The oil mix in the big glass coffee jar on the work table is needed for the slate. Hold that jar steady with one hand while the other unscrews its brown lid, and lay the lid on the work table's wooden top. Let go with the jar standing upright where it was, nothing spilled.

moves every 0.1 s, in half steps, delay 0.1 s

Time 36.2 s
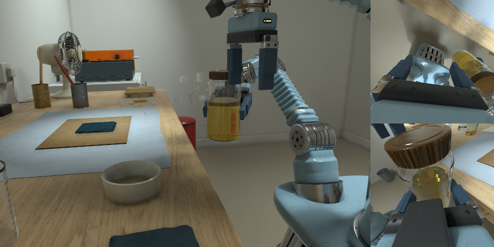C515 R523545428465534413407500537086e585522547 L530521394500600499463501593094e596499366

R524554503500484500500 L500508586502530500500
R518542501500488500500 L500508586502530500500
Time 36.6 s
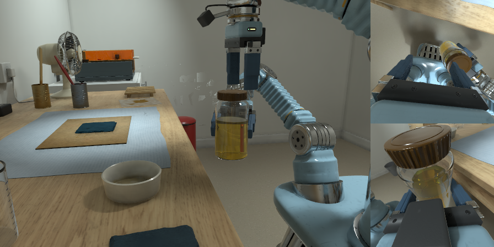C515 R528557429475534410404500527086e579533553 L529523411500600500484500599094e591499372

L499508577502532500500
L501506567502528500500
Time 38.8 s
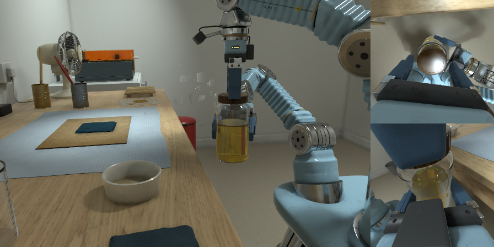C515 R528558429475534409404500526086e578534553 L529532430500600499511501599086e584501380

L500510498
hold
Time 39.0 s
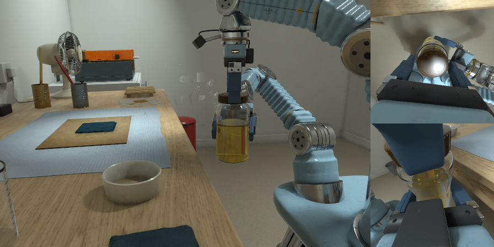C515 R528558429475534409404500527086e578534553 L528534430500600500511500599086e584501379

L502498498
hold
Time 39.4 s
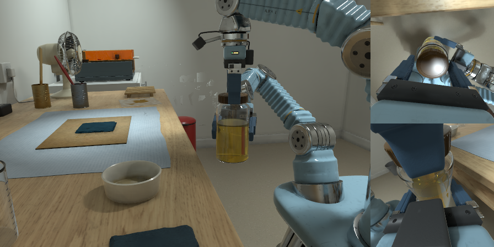C515 R528558429475534409404500527086e578534553 L528534430500600500511500599086e584501379

L502496498500500500460
L502496498500500500490
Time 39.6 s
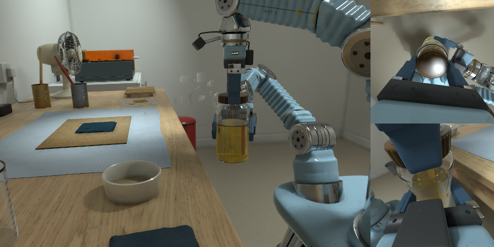C515 R528558429475535409404500526086e578534553 L528534430500600500511500599073e584501379

L502496498500490500490
L502496498500472500490
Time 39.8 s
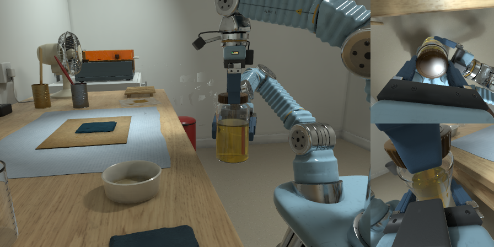C515 R528558429475535409404500526086e578534553 L528534430500600500511500599073e584501379

L500496498500442500500
L501496496500406502500
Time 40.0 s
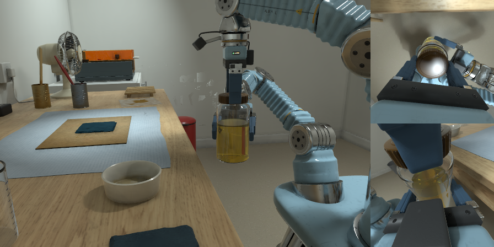C515 R528558429479534409403500523086e576536554 L528534430500600500502500600073e584501379

L502496498500386502500
L502496498500382502500
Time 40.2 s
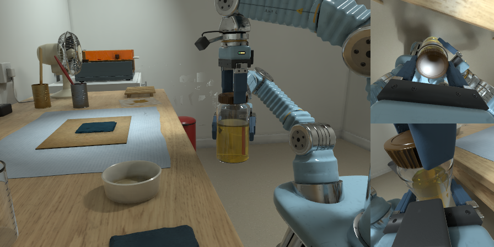C515 R528558428478534409403500524086e576537554 L528534430500600500469500595073e585501379

L502496498500384500500
L502496498500388500500
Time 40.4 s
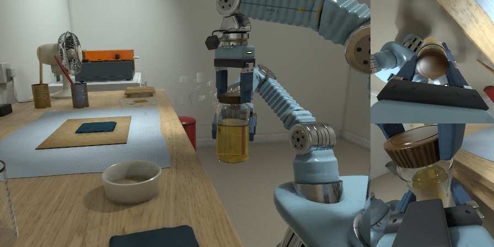C515 R528558428475535409404500526086e578534553 L528534430500600500433500575073e586500380

L500496498500388500500
L502496498500388500500
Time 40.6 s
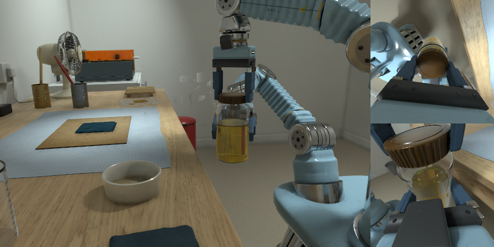C515 R528558428475535410404500526086e578533553 L528534430500600500410500544073e587500381

L502496498500388500500
L502496498500388500500
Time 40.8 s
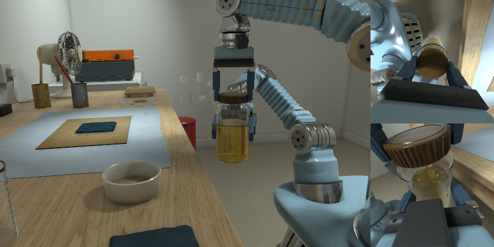C515 R528558428475535410404500526086e578533553 L528534430500600500400500507073e588499382

L502496498500388500500
L502496498500388500500
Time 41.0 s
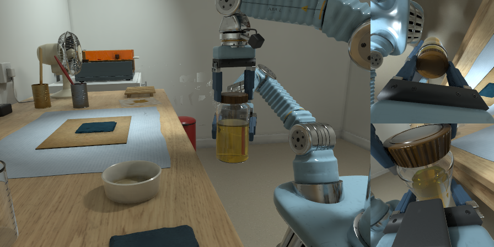C515 R528558429475535410404500526086e578534553 L528534430500600500405500468073e589499383

L503496496500388500500
L502496498500388500500
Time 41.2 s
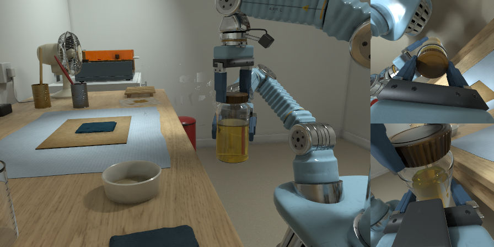C515 R528558428475535409404500526086e578534553 L528534430500600500425500434073e589499384

R502492500498500500500 L503496496500388500500
L502496498500388500500
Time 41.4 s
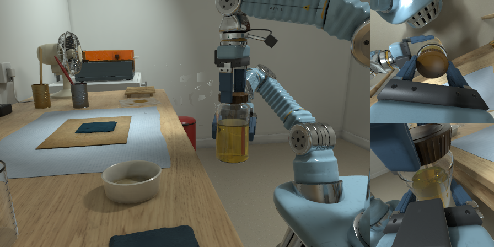C515 R528558428475535410404500526086e578534553 L528534430500600500455500411073e590498385

L502496498500388500500
R500494500 L502496498500386500500
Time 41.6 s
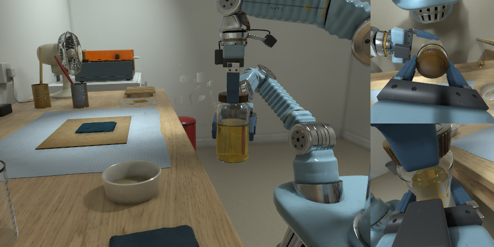C515 R528557429476535409403500526086e578534553 L528534430500600500492500400073e591498386

L502498498500388500500e511496516
L502496498500388500500
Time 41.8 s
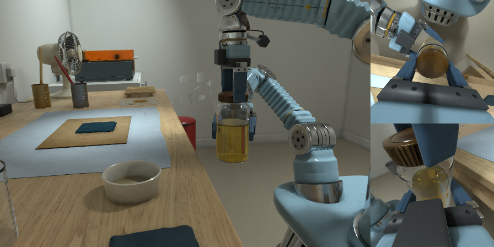C515 R528558429476535409403500526086e578534553 L528534430500600500539500408073e592498388

L504496499500388500500
L504496499500386500500
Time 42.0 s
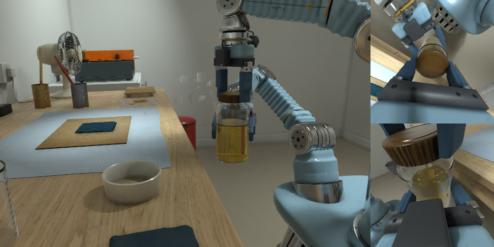C515 R528557429476534409403500526086e578534553 L528534430500600500564500423073e593497389

L505496497500388500500
L502496498500388500500
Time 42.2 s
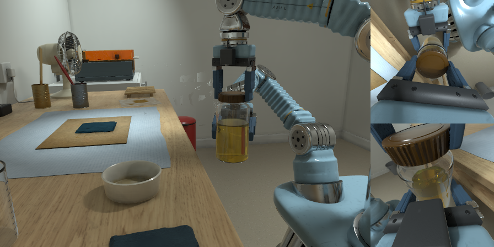C515 R528557429476534409403499526086e578534553 L528534430500600500589500454073e594497390

L502496498500388500500
L502496498500388500500
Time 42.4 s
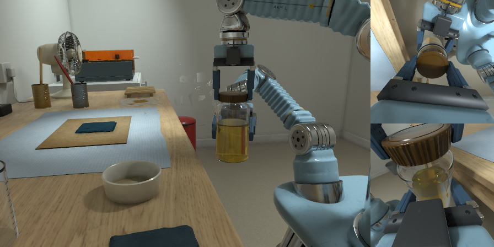C515 R528557429476534409403500526086e578534553 L528533430500600500600500491073e595497391

L502494498500412500500
L502490498500454500500
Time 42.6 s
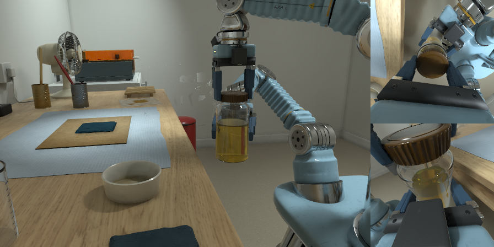C515 R528558429475534409403500526086e578534553 L528533430500600500596500529073e595497392

L502488498500486500500
hold
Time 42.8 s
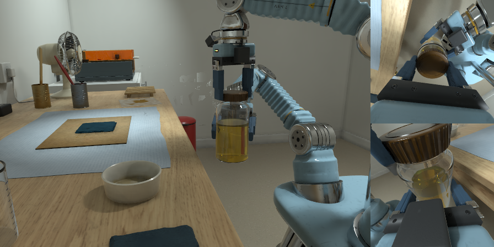C515 R528557429475534409404500526086e578534553 L528532430500600500592500540073e596497393

hold
hold
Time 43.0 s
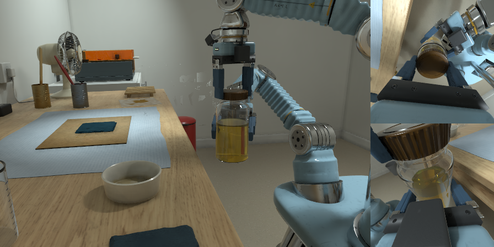C515 R528557429475534409404500526086e578534553 L528532430500600500592500540073e595497393

L502484498
L503470496
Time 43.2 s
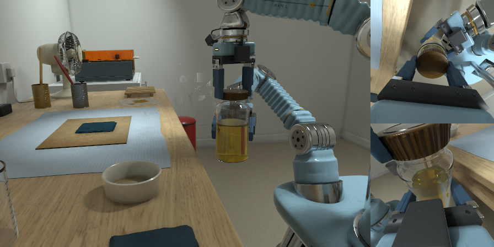C515 R528557429475534409404500526086e578534553 L528532430500600500592500540073e595497393

L497466483
L492470466500498500500
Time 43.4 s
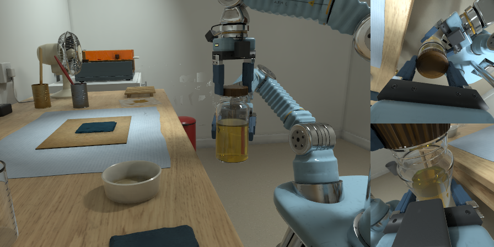C515 R528557429475534409404500526086e578534553 L528529430500600500592500540073e595497394

L483480442
L476490422500498500500
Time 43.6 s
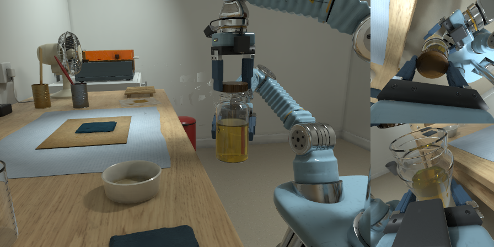C515 R528557429475534409404500526086e578534553 L527526426500600500591500541073e594498393

L472498405500496500500
R502492498 L471502399
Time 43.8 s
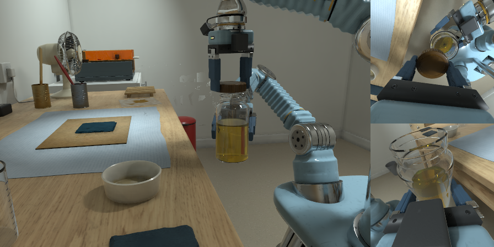C515 R528557429475534409404500526086e578534553 L524526417500600500591499541073e593498391

R498480498498502502500 L469510398500496502500
R494464499498506502500 L469518398498496502500
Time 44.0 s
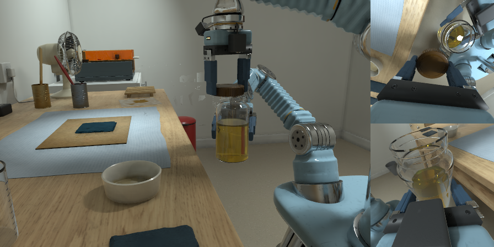C515 R528557429475534409404500526086e578534553 L521526407500600501591499542073e592498387

R488446498500510500500 L471522399498496502500
R482434497500514500500 L471524399500496500500
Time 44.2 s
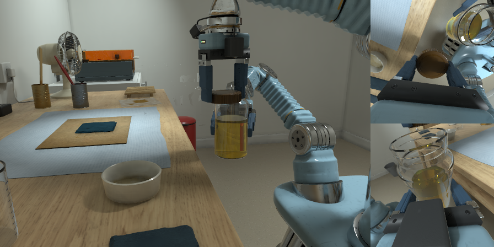C515 R527554429473534410404500529086e579532553 L517529397500600500590500544073e591498383

R468418496498520502500 L471526399500496500500
R452408495498526502500 L468526400500496500500
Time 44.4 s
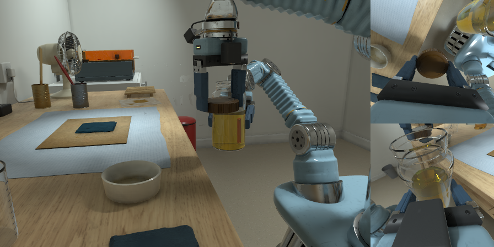C515 R524547428468535412406500534086e582528550 L514532387500600500589499545073e590499380

R430416493498528502500 L468524400500496502500
R412432489498530502500 L469526398500496502500
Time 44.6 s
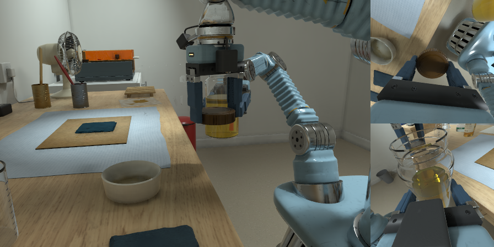C515 R519538428460534415410500543086e586521546 L511534377501600500589499546073e588500377

R398458490498530502500 L468528400500496502500
R394476490500528500500 L470526403
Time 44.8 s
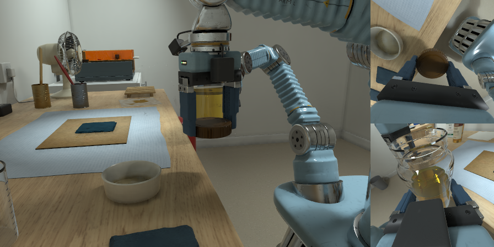C515 R509533427452534419414500552086e587514539 L508537367500600501588500547073e585501375

R396492492500524500500 L471524407498496500500
R403496494500522502500 L474522413
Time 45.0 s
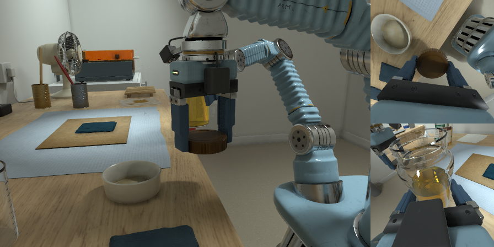C515 R498532425445535424420501559086e586509531 L504540357500600501588500548073e581504372

R407498496500522502500e461482439 L479524429
R411496495500522502500e456490445 L486530446500498502500
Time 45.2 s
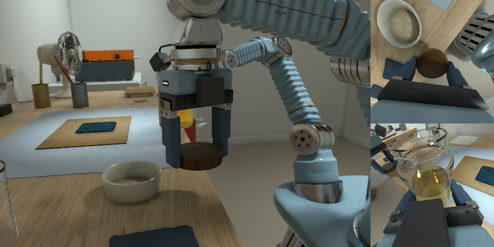C515 R486532425438535430425501567086e580505521 L501544347500600500587500549073e575508369

R409498495500522502500e449496445 L491534464
R402500493500522502500 L496536481
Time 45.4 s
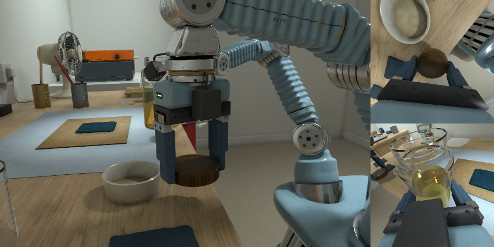C515 R479533424434535434429501571086e578505518 L500546344500600500587500550073e574509368

R394502492500524502500 L499534494
R392502491500524502500 L502528500
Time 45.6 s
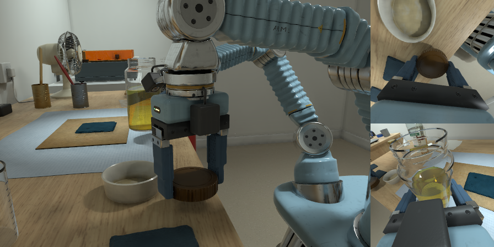C515 R468533423429535439435501576086e573505513 L500550342500600500587500550073e574509367

R396500492500524502500 L502522500
R405500494500522502500 L502516502
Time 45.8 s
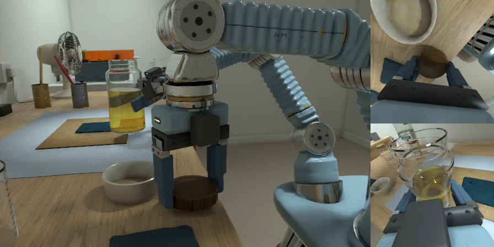C515 R457534422424534445442501581086e567505505 L500553342500600500587500550073e575508367

R422498495500518502500 L502510502
R440496496500514502500
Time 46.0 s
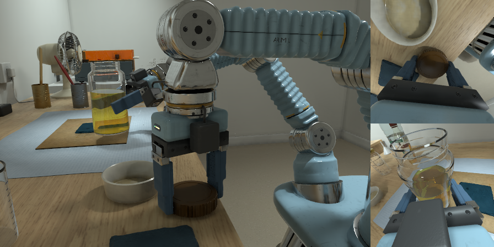C515 R447534421420534451448501585086e561507498 L499555342500600500587500550073e575508367

R451498499500512502500 L504498501
R464498497500510502500
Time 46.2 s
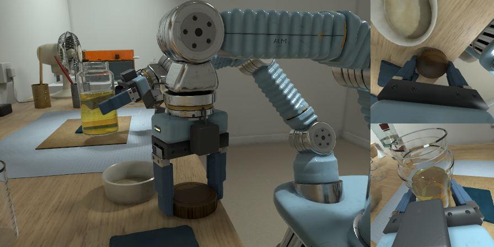C515 R441534421418534455452501588086e557509494 L499556342500600500587500550073e576508367

R476496497
R490494500
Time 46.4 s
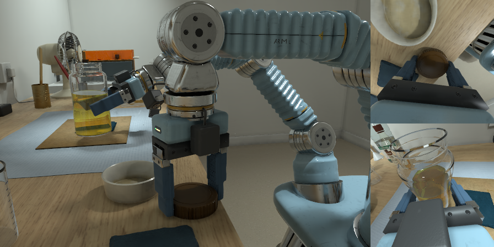C515 R438535421416534457455501589086e554511491 L500556342500600500587500550073e576508367

R498496502
R502494500
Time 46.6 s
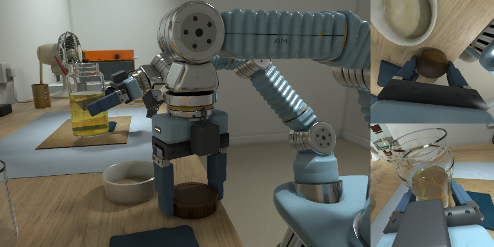C515 R437535421416534457455501589086e553512490 L500556342500600500587500550073e576508367

hold
R502492500502502502500
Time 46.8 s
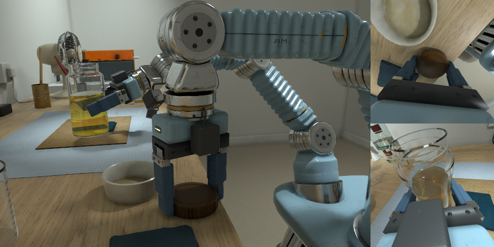C515 R437535421416534457455501589086e553512490 L500556342500600500587500550073e576508367

hold
R504492501500500502500
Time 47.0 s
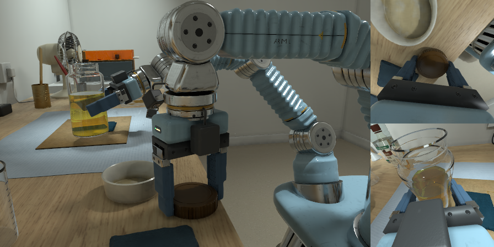C515 R436535421416534458456500590086e553512490 L500556342500600500587500550073e576508367

R504494503 L501496504
hold
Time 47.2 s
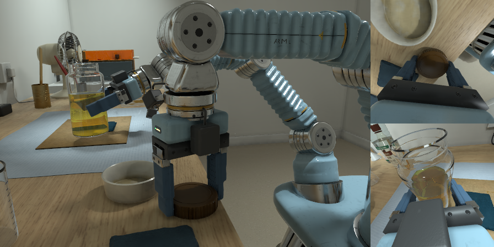C515 R437535421416534458455500590086e553511489 L500556342500600500587500550073e576508367

hold
hold
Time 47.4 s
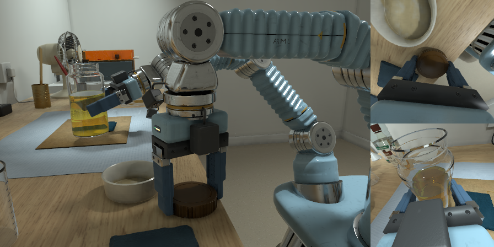C515 R437535421416534458455500589086e553511490 L499556343500600500587500550073e576508367

R502500500 L502496500500500500514
R502506502
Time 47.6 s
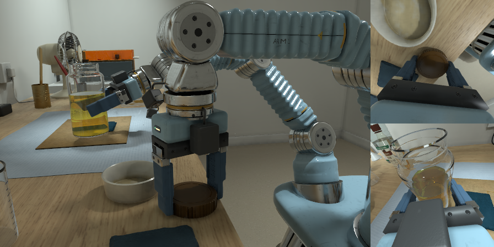C515 R437535421416534458455500590086e553511490 L499556343500600500587500550073e576508367

R502508502
R504506503
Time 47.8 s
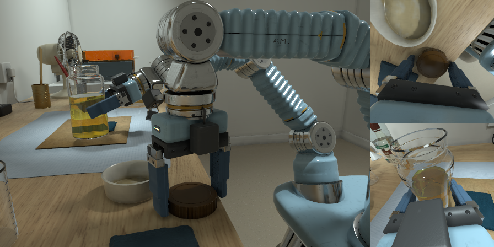C515 R436537421416534458455500589086e553511489 L499556343500600500587500550087e576508367

R504502501
hold
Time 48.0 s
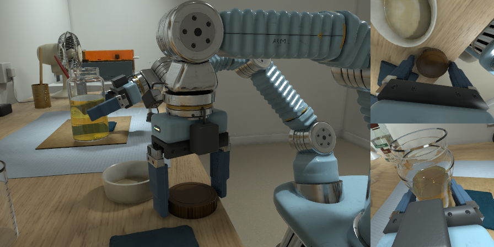C515 R437538421416534458455500589086e554511489 L499556343500600500587500550087e575508367

R502498502
hold
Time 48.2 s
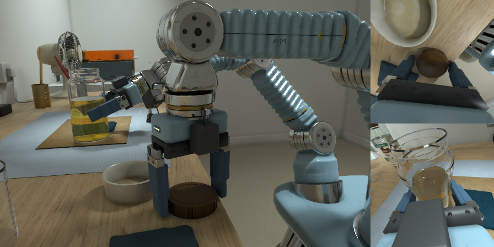C515 R437538421416534458455500589086e554511489 L499556343500600500587500550087e576508367

R504498501
R504498501500500500510
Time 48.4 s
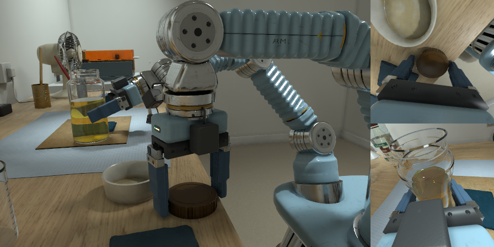C515 R436539421416534458455500589086e554511489 L499556343500600500587500550087e576508367

hold
hold
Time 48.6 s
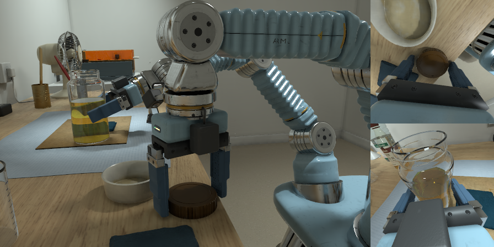C515 R437538421416534458455500589094e554511488 L499556343500600500587500550087e575508367

R500502502
R502500502 L502496500
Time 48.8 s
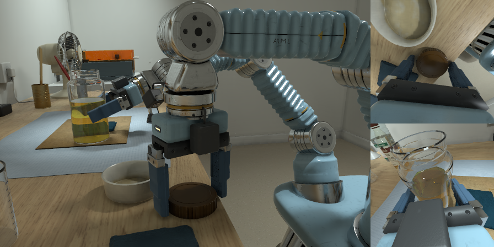C515 R437539421416534458455500589094e554511489 L499556343500600500587500550087e575508367

R513498507 L504484503
R524496513 L507468503
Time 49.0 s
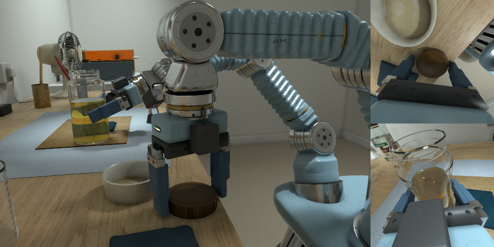C515 R437539421416534458455500589094e554511489 L499556343500600500587500550087e575508367

R537492517 L519456508
R547492521 L532450512500500500505
